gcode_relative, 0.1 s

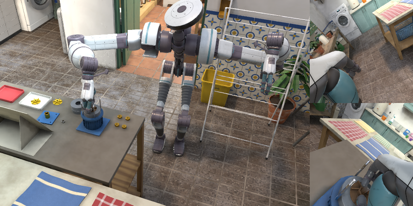R 705 -419 130, 0 0 -100, 100 7 0, 9, tips 24 35 133, 26 77 135, 9 54 89. L 416 527 258, 0 0 -100, -100 0 0, 119, tips 21 14 152, 30 -130 154, 6 -130 154. Base. Camera 1956 128 1253, -77 -11 -63, -17 98 4

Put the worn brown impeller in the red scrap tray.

T1 G91 G1 X0.0 Y0.0 Z1.0 A0.0 B0.0 C0.0 S6.4
